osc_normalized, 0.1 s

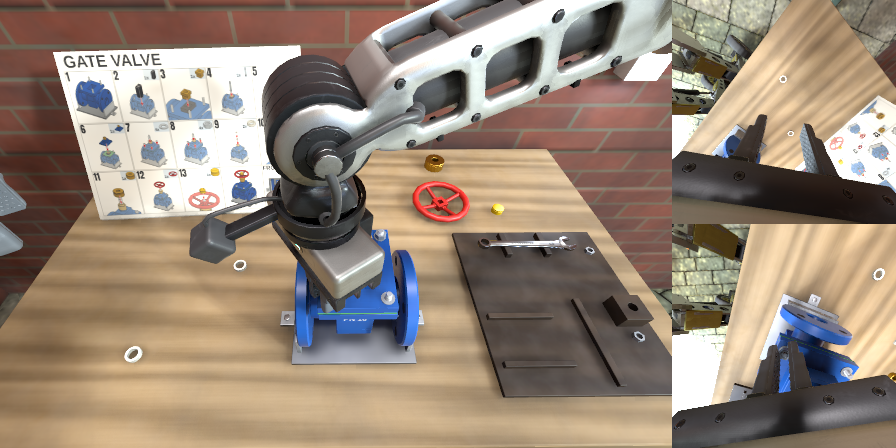R 294 12 161, 0 0 -100, 82 57 0, 12. L 301 284 274, 0 0 -100, 87 50 0, 43. Base. Head 0 49. Camera 118 0 476, 66 0 -75, 0 -100 0

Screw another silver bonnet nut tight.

[0.005, -0.002, 0.000, 0.001, 0.002, -0.337, 0.87, 0.000, 0.000, 0.000, 0.000, 0.000, 0.000, 0.22, 0.000, 0.000, 0.000, 0.000, 0.000]
